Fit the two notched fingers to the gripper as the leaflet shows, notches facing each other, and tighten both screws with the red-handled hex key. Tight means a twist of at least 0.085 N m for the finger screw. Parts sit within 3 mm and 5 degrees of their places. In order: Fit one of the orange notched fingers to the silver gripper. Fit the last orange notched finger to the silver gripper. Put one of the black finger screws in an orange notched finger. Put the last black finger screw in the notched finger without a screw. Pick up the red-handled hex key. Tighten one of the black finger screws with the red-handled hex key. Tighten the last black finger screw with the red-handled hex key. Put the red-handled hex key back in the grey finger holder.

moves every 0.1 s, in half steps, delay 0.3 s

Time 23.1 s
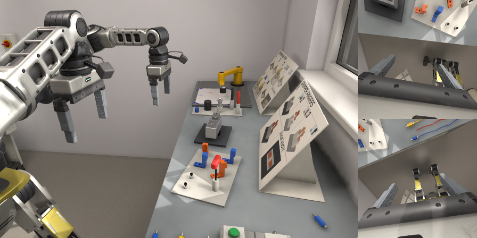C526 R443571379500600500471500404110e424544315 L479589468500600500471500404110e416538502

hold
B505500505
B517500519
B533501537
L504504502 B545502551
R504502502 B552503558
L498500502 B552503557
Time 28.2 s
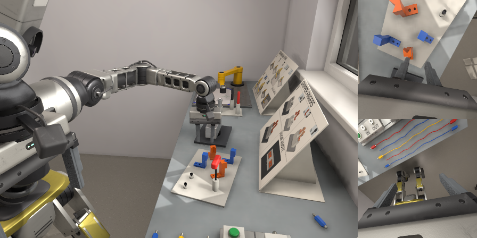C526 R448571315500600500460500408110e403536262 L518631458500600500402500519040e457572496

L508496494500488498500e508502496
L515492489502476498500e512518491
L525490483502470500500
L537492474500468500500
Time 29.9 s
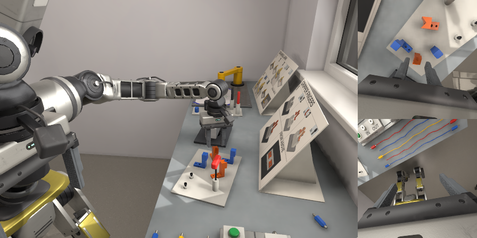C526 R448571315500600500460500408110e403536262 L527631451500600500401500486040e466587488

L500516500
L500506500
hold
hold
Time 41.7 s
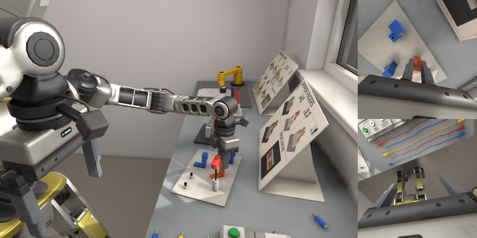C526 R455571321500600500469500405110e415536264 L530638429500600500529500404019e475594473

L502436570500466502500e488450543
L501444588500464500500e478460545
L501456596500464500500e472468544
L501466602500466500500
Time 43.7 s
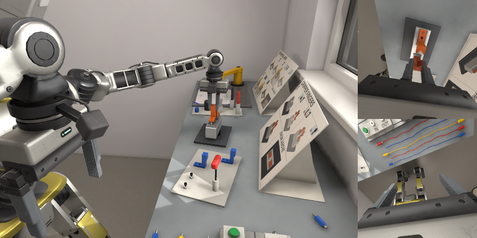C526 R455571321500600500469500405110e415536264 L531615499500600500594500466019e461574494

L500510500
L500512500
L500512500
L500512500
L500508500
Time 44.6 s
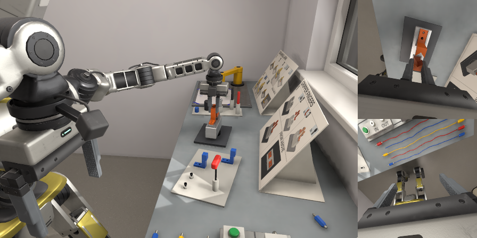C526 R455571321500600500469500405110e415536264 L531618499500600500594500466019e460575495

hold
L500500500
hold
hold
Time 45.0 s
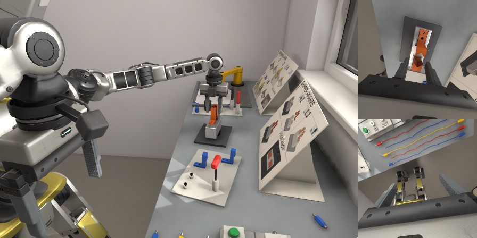C526 R455571321500600500469500405110e415536264 L531619499500600500594500466040e460575495

L500488500500500500486
L498474498
L493464484
L486460465
L477474437
L468494416
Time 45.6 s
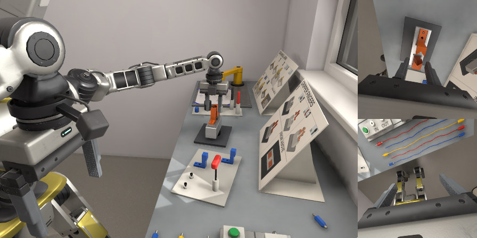C526 R455571321500600500469500405110e415536264 L531617498500600500594500466040e460574495

L463510408
L461520406498502500500e483490511
L461528406e488496507
L463532408e500502500
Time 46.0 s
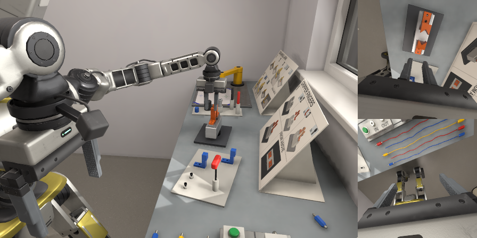C526 R455571321500600500469500405110e415536264 L527611488500600501594500466026e457572497

L465538408e508516494
L465538410e513522489
L465542412
L465542412
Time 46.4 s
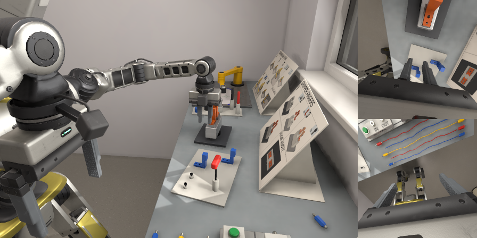C526 R455571321500600500469500405110e415536264 L518616465500600501594500465026e455572498

L465546414500502500500
L468550418
L472550427
L475546439
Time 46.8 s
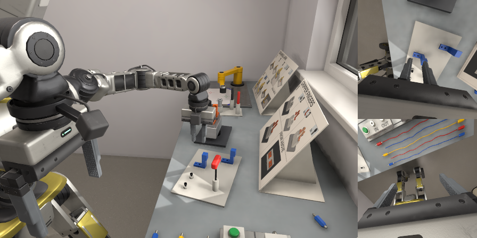C526 R455571321500600500469500405110e415536264 L511624448500600500594500465026e458578495

L482540459
L491532476
L497518490
L500506498
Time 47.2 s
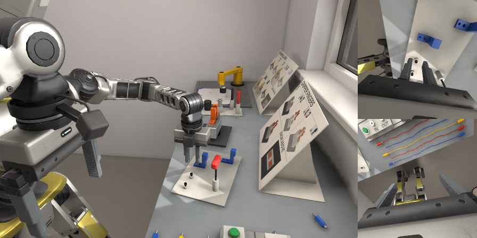C526 R455571321500600500469500405110e415536264 L504636430500600501593500464026e463588488

hold
hold
hold
L500510500
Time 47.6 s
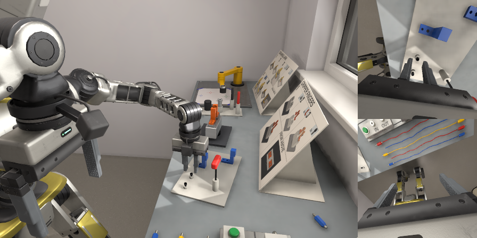C526 R455571321500600500469500405110e415536264 L503640426500600501593500464026e464591487

L502522502
L502524502
L500518500
L500510500
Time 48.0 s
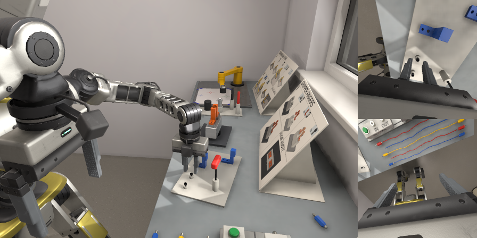C526 R455571321500600500469500405110e415536264 L503642426500600501593500464026e464591487

L500504500
hold
hold
L500500500500502500474
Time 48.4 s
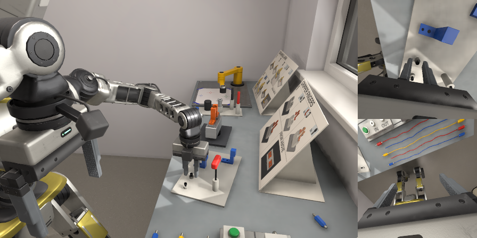C526 R455571321500600500469500405110e415536264 L503645427500600501593500464026e463592487

hold
hold
hold
hold
L500482500
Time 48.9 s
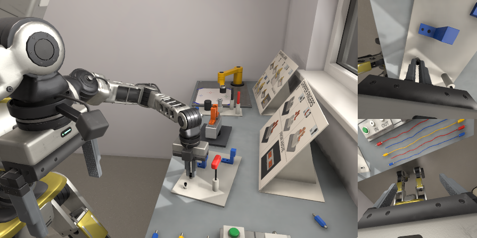C526 R455571321500600500469500405110e415536264 L503645427500600501593500463009e463592487

L502464502
L507450518
L514444539500498502500
L525444561
L530450577
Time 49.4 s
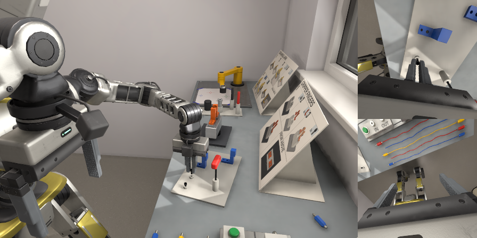C526 R455571321500600500469500405110e415536264 L503640427500600500593500463009e463591487

L534456584
L535460588
L537466590
L537470590500498498500
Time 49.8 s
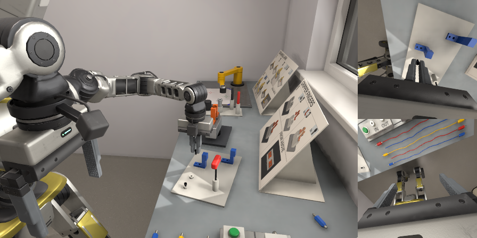C526 R455571321500600500469500405110e415536264 L509628441500600500593501464009e460582493

L537472590
L537474592
L537480594
L537486594
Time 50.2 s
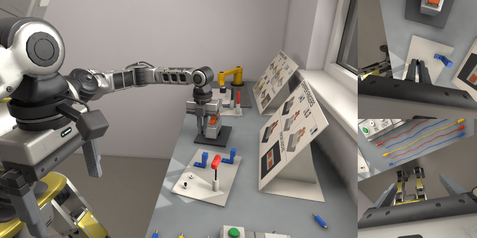C526 R455571321500600500469500405110e415536264 L517621461500600500594500465009e455574498

L532492584
L528500573502498500500
L523510555
L514516533
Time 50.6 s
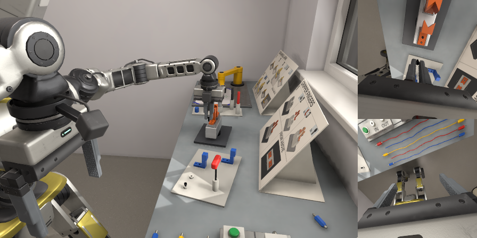C526 R455571321500600500469500405110e415536264 L525617482500600499594500465009e455572498

L507512516
hold
hold
hold
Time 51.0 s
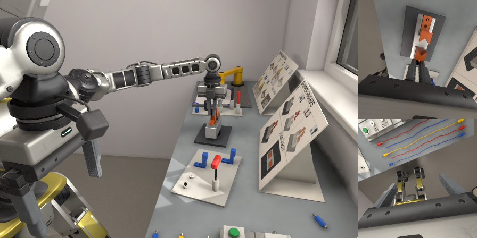C526 R455571321500600500469500405110e415536264 L529619492500600500594500466009e457574497

hold
L500510502
L502518502
L500518502
L500516500
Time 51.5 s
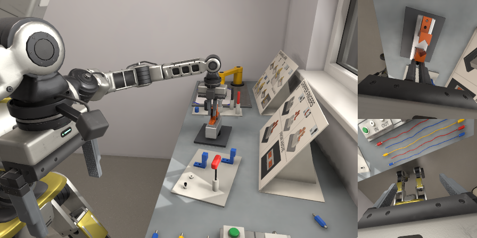C526 R455571321500600500469500405110e415536264 L529619492500600500594500466009e457574497

L500512500
L500512500
hold
hold
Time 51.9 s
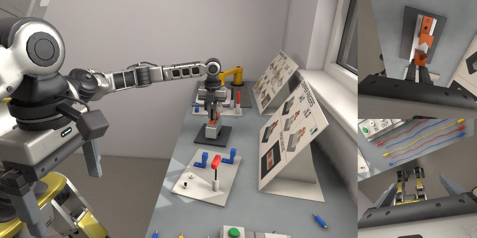C526 R455571321500600500469500405110e415536264 L529623493500600500594500466009e457575497

hold
L500504500
L500508500
L500508500
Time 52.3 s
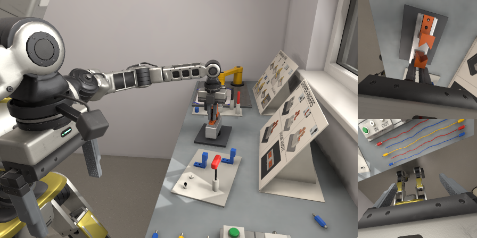C526 R455571321500600500469500405110e415536264 L529624493500600500594500466009e457575497

L500508500
hold
hold
L500504500500500500517
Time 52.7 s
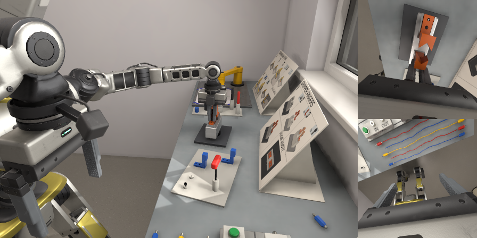C526 R455571321500600500469500405110e415536264 L529626493500600500594500466009e457575497

hold
hold
L500498500
hold
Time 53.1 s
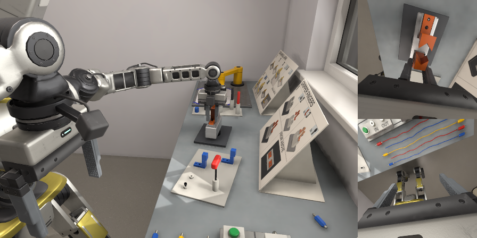C526 R455571321500600500469500405110e415536264 L529626493500600500594500466026e457575497

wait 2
L500488500
L498478496500502500500
L491478478500516500500
L482488457500530500500
